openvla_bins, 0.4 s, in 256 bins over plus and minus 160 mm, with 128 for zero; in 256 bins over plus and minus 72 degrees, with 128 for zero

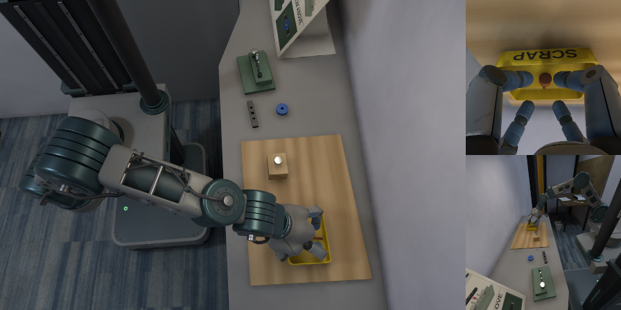R 173 193 727, 52 36 78, 61 -79 -5, 46, tips 0 -33 158, 32 0 157, 0 33 158, -33 0 157. Base. Camera 810, -6 -41 -91

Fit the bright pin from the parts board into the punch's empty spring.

123 103 93 128 125 129 73 128 128 128 128 128 128 128 128 128 128 128 128 128 128 128
